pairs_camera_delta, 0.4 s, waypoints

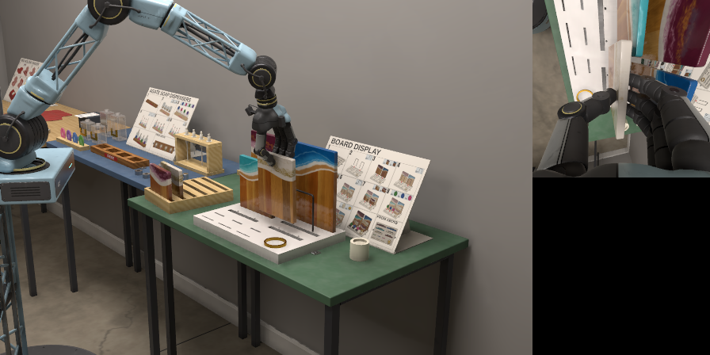R 29 -62 2102, 14 87 47, 76 -41 51, 9, tips 0 -19 176, 30 15 178, 0 14 178, -30 14 178. Base. Camera 812, 0 -96 -29

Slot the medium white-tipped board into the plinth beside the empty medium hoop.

position x=+58 y=+14 z=-24 rotation rx=+0.0 ry=+0.0 rz=-0.4 grip=-9 thumb thumb_x=+0 thumb_y=+21 thumb_z=-9 index index_x=+0 index_y=-10 index_z=-4 middle middle_x=+0 middle_y=-11 middle_z=-5 ring ring_x=+0 ring_y=-12 ring_z=-5 | base forward=+0 left=+0 turn_left=+0.0
